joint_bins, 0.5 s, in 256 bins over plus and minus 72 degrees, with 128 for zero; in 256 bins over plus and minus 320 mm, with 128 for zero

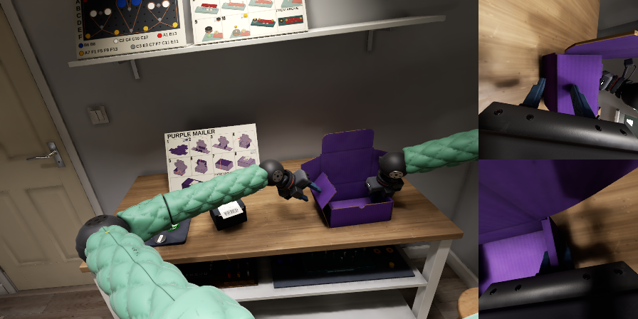R joints 105 35 -124 104 72 -52 69, 845 -139 25, 40 4 -92, 13 -99 1, 9. L joints 75 53 -82 111 87 -41 54, 789 110 100, 33 -67 -66, -13 -73 67, 50. Torso joints 636. Base. Camera -25 245 675, 88 12 -45, 8 -99 -11

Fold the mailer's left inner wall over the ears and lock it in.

128 128 128 128 128 128 128 19 133 120 124 128 109 118 147 116 128 128 128 128
